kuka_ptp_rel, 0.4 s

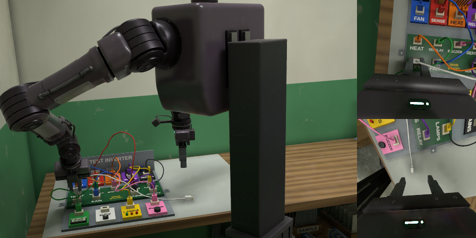R joints 68 41 -101 128 -80 -29 130, 273 -124 984, 0 0 -100, 72 -70 0, 60. L joints 55 47 -88 89 -34 -21 80, 536 151 910, 38 -27 -88, -58 -82 0, 17. Torso joints 905. Base. Camera -612 840 1442, 66 -71 -23, -74 -67 -5

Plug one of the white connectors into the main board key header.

R: PTP_REL {A1 0.26, A2 -1.30, A3 -9.19, A4 -2.45, A5 8.93, A6 -4.91, A7 -0.83}
R: GRIP(29.8)
L: PTP_REL {A1 1.35, A2 -2.14, A3 -1.74, A4 -2.22, A5 -1.84, A6 -0.23, A7 1.38}
L: GRIP(0.0)
